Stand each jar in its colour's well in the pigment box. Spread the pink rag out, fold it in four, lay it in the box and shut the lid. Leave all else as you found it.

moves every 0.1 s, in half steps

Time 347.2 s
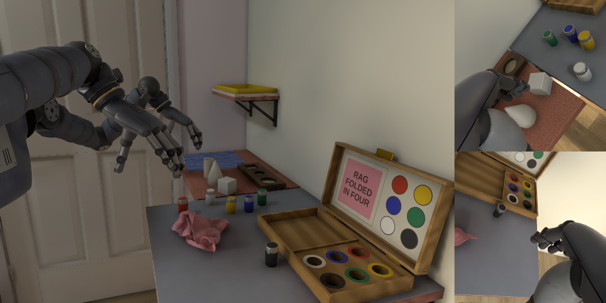C515 R460547397500600500600500491096t515488623i521606624m504606625r487607622l472604602e424512319 L458566514500600500400500509096t515512623i521394624m504394625r487393622l472396602e378566544

hold
B502500505
B508500517
B516500534
L502502504 B523501549
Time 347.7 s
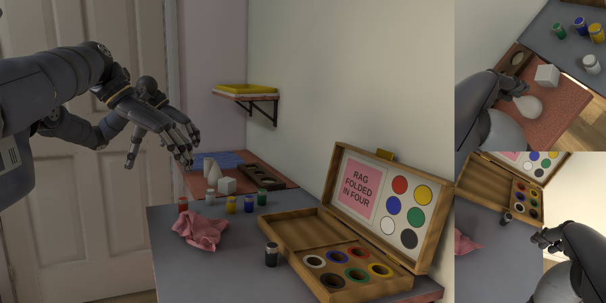C515 R465547404500600500600500498096t515488623i521606624m504606625r487607622l472604602e433512323 L456565522500600500400500502096t515512623i521394624m504394625r487393622l472396602e375566545

R506502505 B528502560
B531502565
B531502565
R498500500 B529502561
B525501553
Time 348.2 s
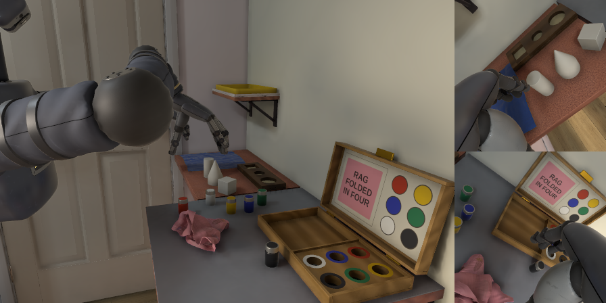C515 R481547436500600500597500523096t515488623i521606624m504606625r487607622l472604602e469512349 L443566547500600500403500478096t515512623i521394624m504394625r487393622l472396602e358567550

B519501540
R498498498 B512501526
L498498496 B505500511
R499498494 L500498496
hold
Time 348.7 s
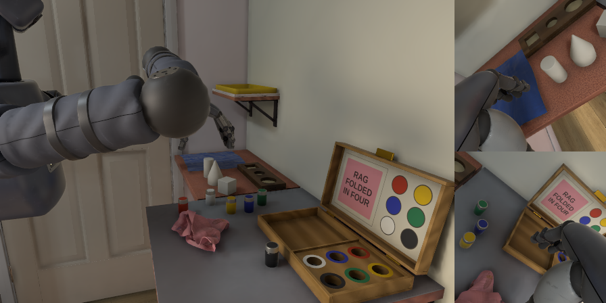C515 R484547444500600500596500529096t515488623i521606624m504606625r487607622l472604602e480512360 L439566553500600500404500471096t515512623i521394624m504394625r487393622l472396602e353566551

hold
R500500502
hold
hold
hold
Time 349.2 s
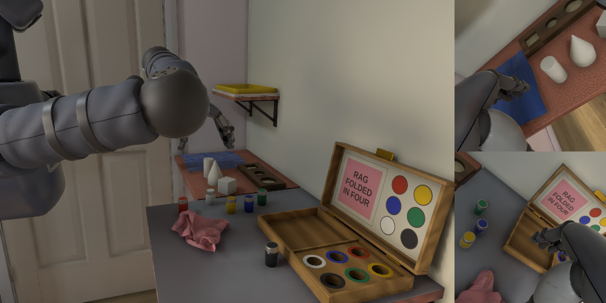C515 R484547444500600500596500529096t515488623i521606624m504606625r487607622l472604602e480512359 L439566553500600500404500471096t515512623i521394624m504394625r487393622l472396602e353566551

hold
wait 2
Li501500500r500511501l500502501
Li502500500m501500500r500542494l502524507
Li502500500m502500500r502563467l506554496
Lr503551448l507561468
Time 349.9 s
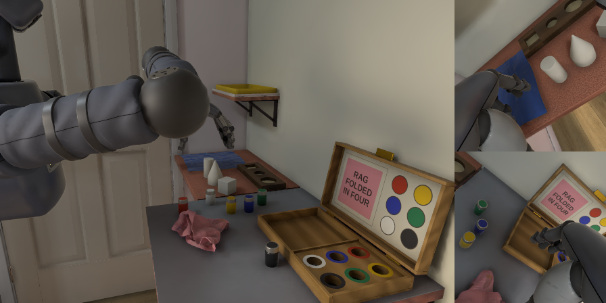C515 R484547444500600500596500529096t515488623i521606624m504606625r487607622l472604602e480512359 L439566553500600500404500471096t515512623i523395624m505394625r488449603l476437606e353566551

Ll505539455
Ll501511465
Ll500499483
Lr500500495
Ll501500497
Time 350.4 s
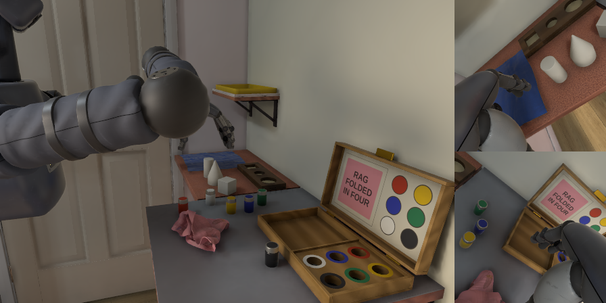C515 R484547444500600500596500529096t515488623i521606624m504606625r487607622l472604602e480512359 L439566553500600500404500471096t515512623i523394624m506394625r490460568l478461561e353566551

Ri501500500r500489501l500498501
Ri502500500m501500500r500458494l502476507
Ri502500500m502500500r502437467l506446496
Rm502500500r503449447l507439468
Rr502476456l505461455
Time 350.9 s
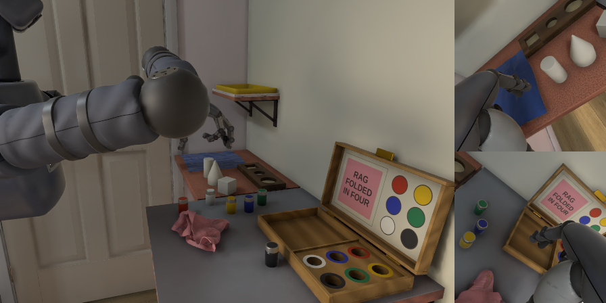C515 R484547444500600500596500529096t515488623i523606624m506606625r490540580l478541587e480512359 L439566553500600500404500471096t515512623i523394624m506394625r490460567l479461560e353566551

Rr501496479l501489465
Rl500501483
Rt500501500i501498501m500499500r500501495
R498504504500498500500t500509501i501488501m500491500r500501496l501500497
R493512509500492500500t500511501i500486501m500488500
